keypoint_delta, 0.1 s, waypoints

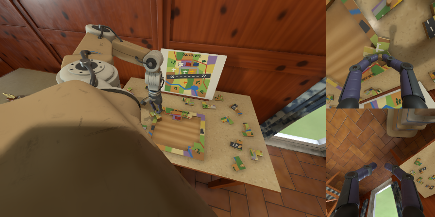R 434 296 -216, 0 100 0, -51 0 86, 18, tips 0 -17 146, 0 17 147. L -43 531 410, -1 100 0, -70 0 72, 6, tips 0 11 146, 0 -12 147. Base. Head 59 51. Camera 614, 0 78 62, 100 0 0

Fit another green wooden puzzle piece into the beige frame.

R499500500503499496498499504t500500500i500500500 L511500493499499489499499511t500490495i500516493 E499500
